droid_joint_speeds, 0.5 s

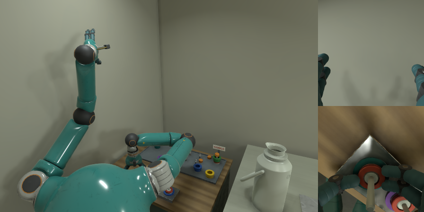R joints 107 64 -57 136 -85 97 -1, 373 -122 27, 0 1 -100, 13 -99 -1, 29, tips 0 -24 128, 12 22 131, -12 22 131. L joints 164 5 1 74 156 109 -162, 461 10 731, 100 2 8, 8 -12 -99, 126, tips 0 75 145, 12 -74 147, -12 -74 147. Torso joints 249. Base. Camera -547 -184 756, 94 -9 -33, -11 -99 -5

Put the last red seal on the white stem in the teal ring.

[0.13, 0.04, 0.04, -0.03, 0.15, 0.03, -0.02, 0.65, 0.000, -0.028, 0.006, 0.000, 0.028, 0.003, 0.000, 0.027, 0.002, 0.01, 0.00, 0.00, -0.01, 0.00, 0.00, 0.00, 0.00, 0.000, 0.000, 0.000, 0.000, 0.000, 0.000, 0.000, 0.000, 0.000, -0.002, 0.000, 0.000, 0.000]
